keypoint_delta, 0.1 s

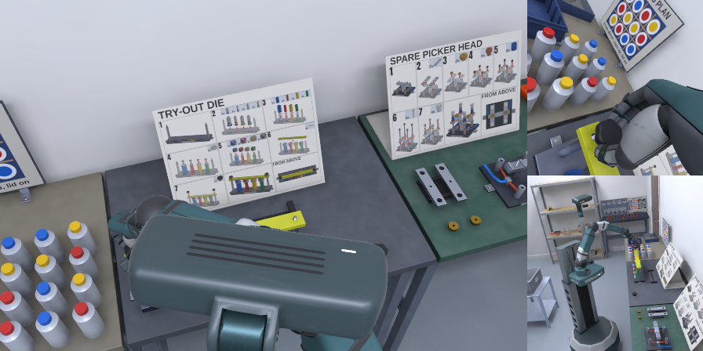R -290 962 591, 1 100 0, -76 0 65, 34, tips 15 23 124, 22 72 125, 4 71 125. Base. Camera 1166, -1 77 63, 100 1 0

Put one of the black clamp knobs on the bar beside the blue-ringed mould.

R496501497488500511510499492t501515497i499489498m500495499 B500500500
